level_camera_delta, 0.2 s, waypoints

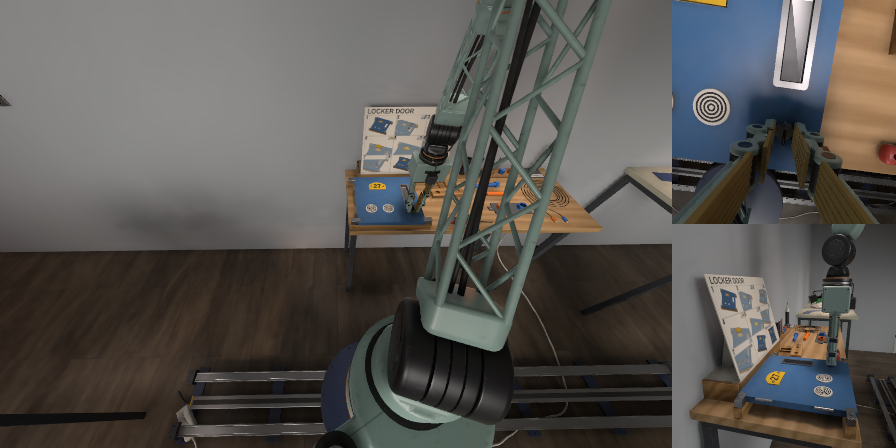R 333 691 669, 0 100 0, 100 0 1, 24. Base. Camera 774, 0 77 64, 100 0 0

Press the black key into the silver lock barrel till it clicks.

R500492500500499500500 B500499500
